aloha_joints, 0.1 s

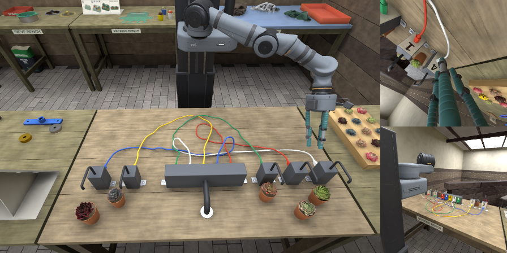R joints 2 -68 96 17 -59 67 158, 602 462 101, 60 0 -80, -80 0 -60, 36. Torso joints 906. Base. Camera 1082 -65 719, -69 2 -72, 3 100 0
[0.029, -1.182, 1.678, 0.303, -1.036, 1.170, 2.759, 0.28, 0.906, 0.000, 0.000, 0.000]

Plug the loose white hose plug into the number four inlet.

[0.127, -1.343, 1.608, 0.334, -1.048, 1.260, 2.748, 0.28, 0.906, 0.000, 0.000, 0.000]
